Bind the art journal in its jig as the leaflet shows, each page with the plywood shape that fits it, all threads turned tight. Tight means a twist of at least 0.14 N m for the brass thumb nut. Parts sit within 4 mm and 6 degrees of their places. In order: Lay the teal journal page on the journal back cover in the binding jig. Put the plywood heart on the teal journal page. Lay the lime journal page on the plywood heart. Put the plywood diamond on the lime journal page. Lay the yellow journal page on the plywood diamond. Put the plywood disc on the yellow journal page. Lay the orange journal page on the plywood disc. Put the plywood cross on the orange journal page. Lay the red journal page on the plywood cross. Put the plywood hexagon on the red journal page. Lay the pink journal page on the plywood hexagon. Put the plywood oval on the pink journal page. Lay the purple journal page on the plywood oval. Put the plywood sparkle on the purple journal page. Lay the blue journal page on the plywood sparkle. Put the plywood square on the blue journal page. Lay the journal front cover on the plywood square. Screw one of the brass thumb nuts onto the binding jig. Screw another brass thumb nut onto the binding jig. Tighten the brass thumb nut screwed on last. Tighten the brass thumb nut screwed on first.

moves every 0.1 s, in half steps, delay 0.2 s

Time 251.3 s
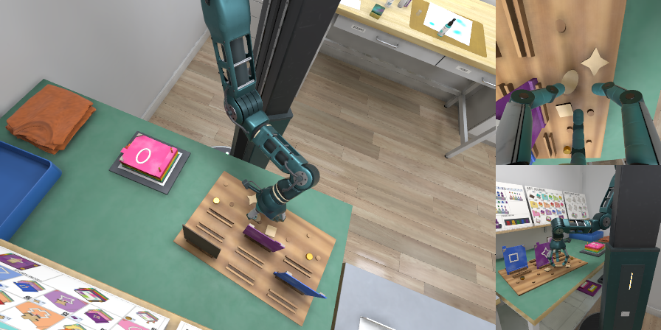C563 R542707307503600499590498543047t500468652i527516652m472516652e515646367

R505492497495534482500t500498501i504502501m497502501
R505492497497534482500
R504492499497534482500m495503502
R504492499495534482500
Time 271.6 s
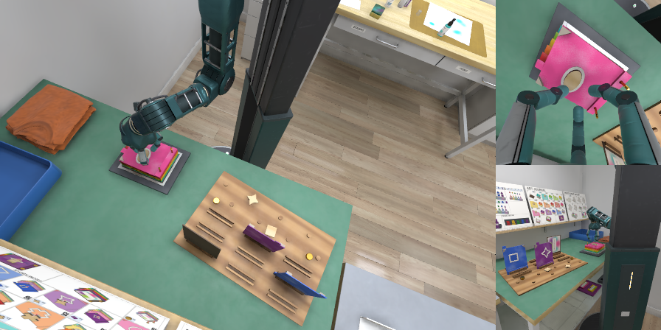C563 R445691347497600495596502474034t500475653i522513652m478512652e497653399

R587466439488462492500t500501500i499499500m501500500
R593472434488462490500t500504499i496497499m504498499
R593476434486464490500t500499501i501500501m498501501
R593478434486464490500
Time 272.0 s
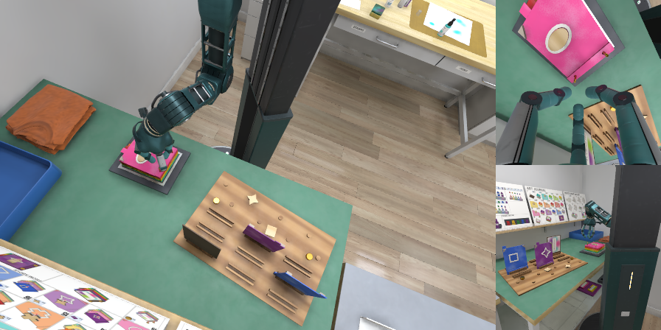C563 R462683335503599487600497500026t500479652i519511652m482510652e495653399

R595478435488464492500
R595478433488464492500
R595478435488464490500
R597480435488464490500
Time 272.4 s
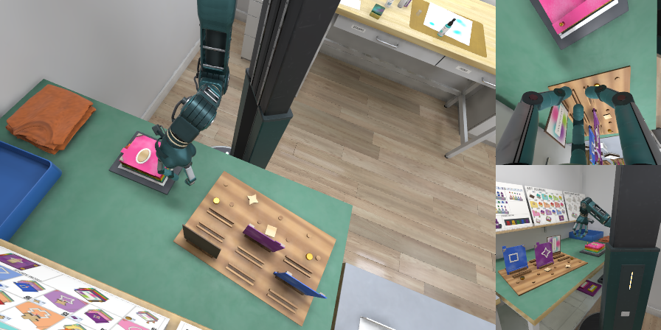C563 R481678321513597481596493526027t500478653i519511652m481511652e494653393

R597482435488464490500
R597482435488464490500
R595480435488464492500
R595480433488464492500
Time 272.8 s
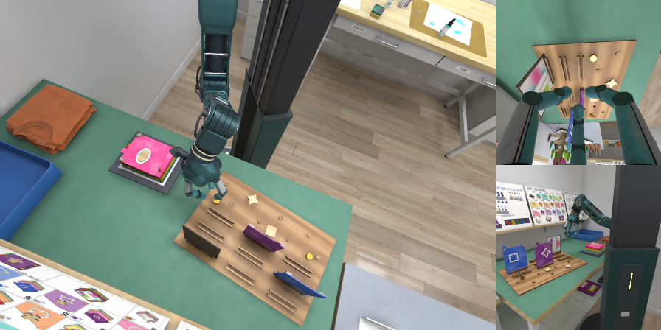C563 R502674308524595478586490551027t500478653i519511652m481511652e496652384

R593482434488464492500
R587488439488464492500
R579496446488464492500
R560504460490470493500
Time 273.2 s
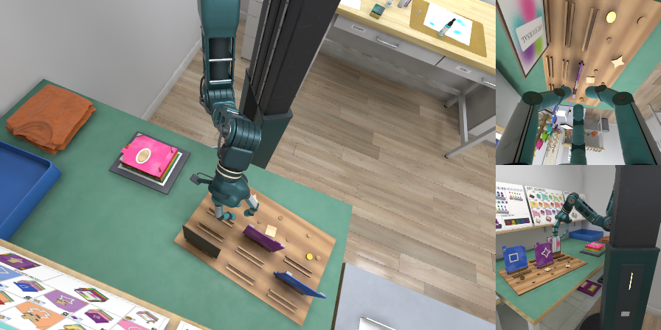C563 R521670294534592478569492572027t500478653i519511652m481511652e500650373

R540506472492476493500
R520506483495486496500
R507502490497492497500
R503500497
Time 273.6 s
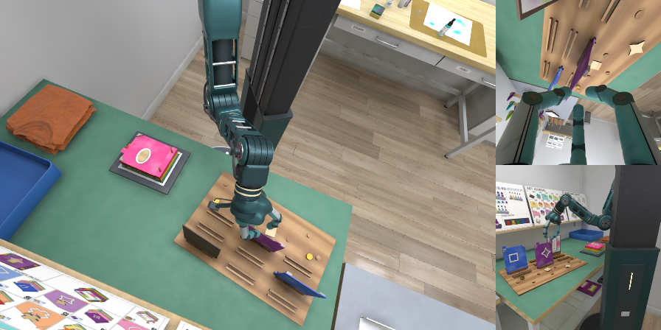C563 R533670287542589480553494585027t500478653i519511652m481511652e501649369

hold
hold
hold
hold
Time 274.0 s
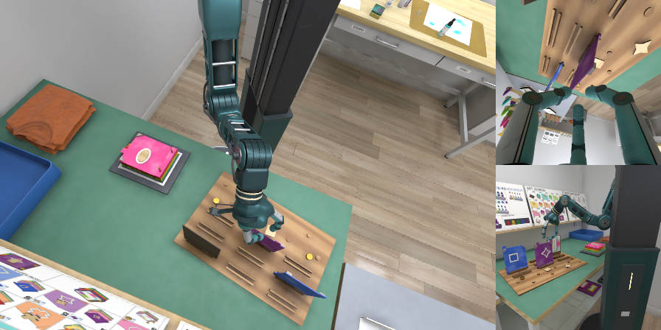C563 R534671286543588480551494586027t500478653i519511652m481511652e501649369

R500516500
R501532502499502502500
R501542502
R500544500t500503500i498499500m502499500
R498542499t500505500i496498500m504498500
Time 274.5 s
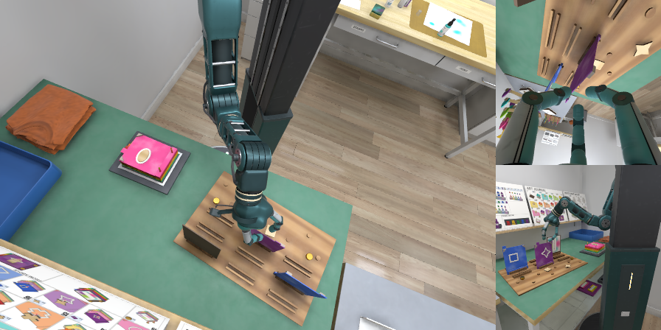C563 R534675286542588480552495585027t500478653i519511652m481511652e501650371

R497532497t500505500
R499518498t500505500i496498500m504498500
Rt500505500i496498500m504498500
Rt500505500i496498500m504498500
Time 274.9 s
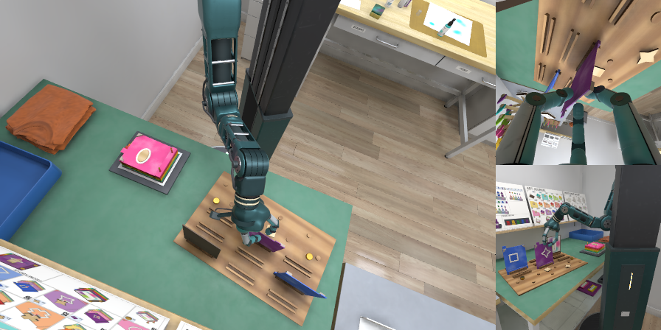C563 R533682286542588480552495585019t500483653i516509652m484509652e500650373

Rt500505500i496497500m504497500
Rt500505500i496497500m504497500
Rt500505500i495497500m504497500
Rt500500499i499500500m505497500
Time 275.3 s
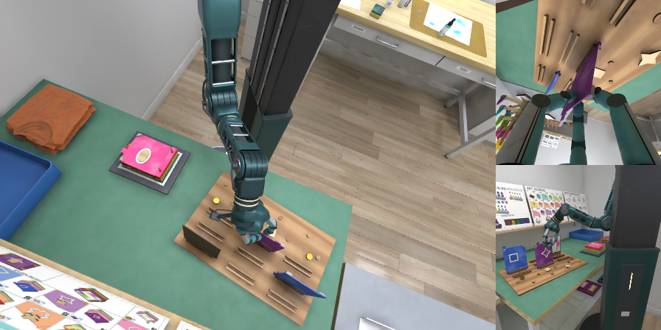C563 R534683286542588480552495585008t500489653i511507653m488507653e500650373

Rm506497499
Rt500502499i498499499m504497499
Rt500514494i485492491m513492491
Rt500523487i474485481m524486480
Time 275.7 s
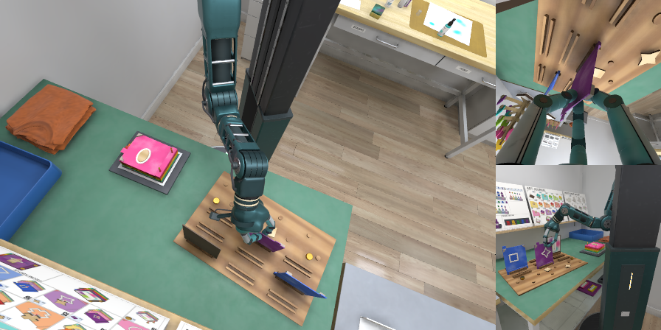C563 R534683286542588480552495585005t500488653i510506653m492505653e500650373

R498498499t500529480i469482473m532482470
R498490499i471483475m530483473
R500482500
R500478500t500528481
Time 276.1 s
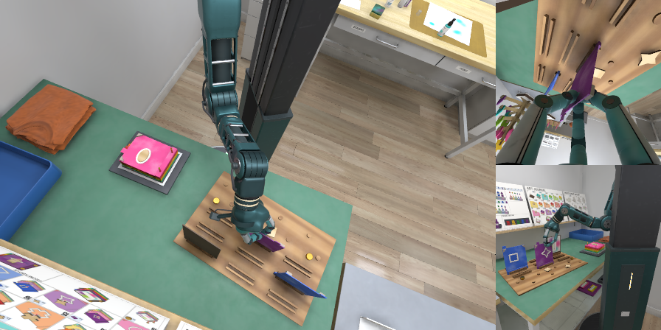C563 R533683286542589480552495585000t500491652i506503651m494503651e500650373

R500478500
R501486498
hold
hold
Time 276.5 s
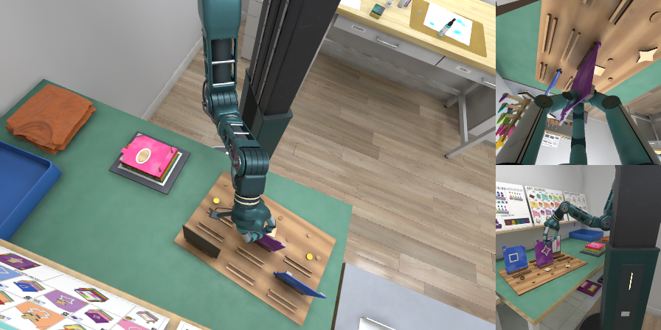C563 R533678286542588480552495585000t500491652i506503651m494503651e501650372

hold
R498484501501500498500
R493470502501502496500
R478470510504510487500i472484476m528482474
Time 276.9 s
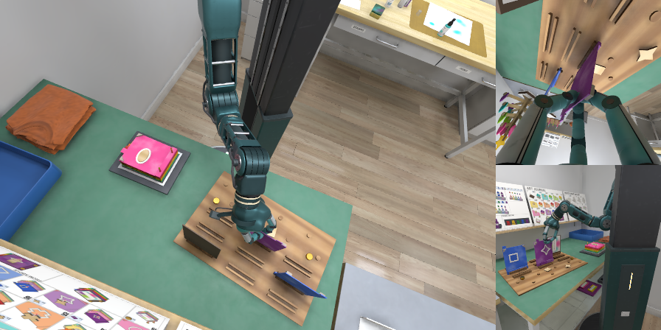C563 R533677286542588480552494585000t500491652i506503651m494503651e501650371

R461482519507516477500
R443488531511518472500m528482474
R433490536511520470500m528482474
R423496541511522470500t500529480m528482474
